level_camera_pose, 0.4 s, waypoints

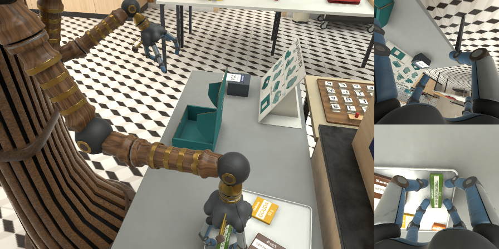R 111 817 529, 0 100 0, -47 0 88, 64, tips 0 -42 178, 42 0 179, 0 41 179, -42 0 179. L -93 628 1392, 55 83 7, -83 54 10, 79, tips 0 55 179, 145 0 158, 0 -43 179, -146 0 157. Base. Camera 841, 0 60 80, 100 0 0
R528704382500600500453500588064t500500500i500500500m500500500r500500500 L477657598555583507417554510079t500500500i500500500m500500500r500500500 B500500500

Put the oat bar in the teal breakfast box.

R528704382500600500453500588054t500504500i494500500m500494500r506500500 L477657598555583507417554510058t500485497i499500501m500516494r503500503
